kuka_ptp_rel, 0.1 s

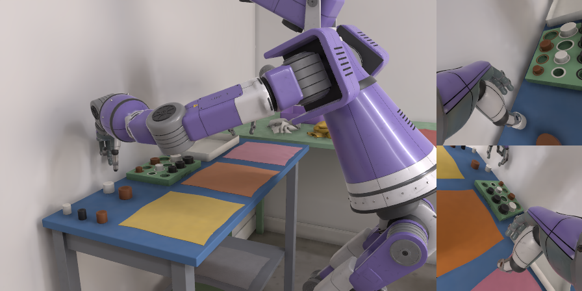R joints 66 76 -45 130 66 -57 20, 433 -222 123, 0 0 -100, 84 54 0, 50, tips 15 14 124, 23 79 125, 6 79 125, -10 40 66. L joints 92 33 -57 62 76 -60 -21, 673 186 86, 0 -1 -100, -77 63 0, 48, tips 15 -15 125, 24 -78 125, 6 -79 125, -10 -41 66. Torso joints 411. Base. Camera -226 1071 484, 49 -83 -27, -86 -50 -2

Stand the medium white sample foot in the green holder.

R: GRIP(49.8)
L: PTP_REL {A1 -0.32, A2 0.02, A3 0.46, A4 -1.58, A5 0.68, A6 0.26, A7 -2.00}
